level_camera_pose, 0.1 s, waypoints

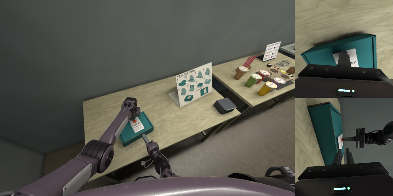R -22 749 288, -50 14 85, -7 -99 12, 14. L -107 772 436, -2 100 2, 98 2 18, 0. Base. Camera 861, 0 77 64, 100 0 0
R494687322450514585493401512014 L473693359498600502598502518000 B500500500

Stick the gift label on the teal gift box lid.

R495687321450514585493401512014 L473695359498600503598501518000 B500499500
